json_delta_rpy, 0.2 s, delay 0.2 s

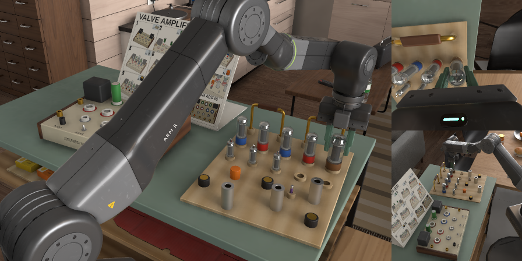R 651 378 75, 0 0 -100, 85 -52 0, 35. Base. Camera 233 -451 610, 7 87 -49, 100 -8 1

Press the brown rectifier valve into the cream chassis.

{"arm": {"position": {"x": 0.1, "y": 0.5, "z": 16.4}, "grip": 0.23}}
